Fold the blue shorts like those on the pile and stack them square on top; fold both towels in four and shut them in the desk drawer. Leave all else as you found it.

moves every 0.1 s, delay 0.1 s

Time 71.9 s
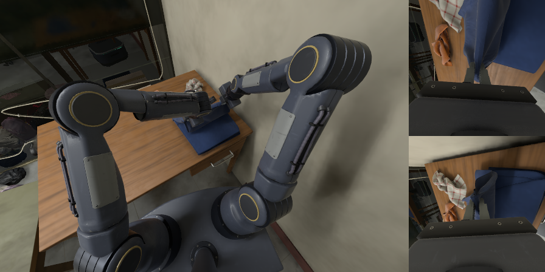C557 R524643393477585548548552430010e554540310 L481643366472585545545553428010e445552298 E483557

R511515481 L511516481
R509515483 L510515483
R508514485501500501500 L508514485
R507513487 L507513486501500500500
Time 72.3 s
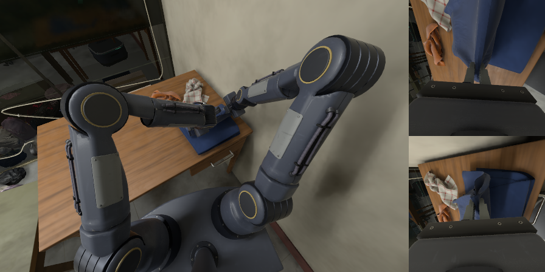C557 R529650386477585548548552430010e558540310 L486650359472585544545553428010e449553299 E483557

R508513488 L507513487
R507514487 L507514487
R507514487501500500500 L507514487500500501500
R507515487 L507515487501500501500
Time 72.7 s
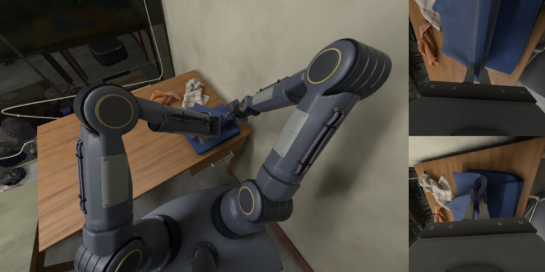C557 R532657380476584548548553430010e564543311 L489656353472585545545553429010e454554299 E483557

R507515488501500501500 L507514487
R506514489 L506514488501500500500
R505512490501500500500 L505512489
R505511490501500500500 L504512490
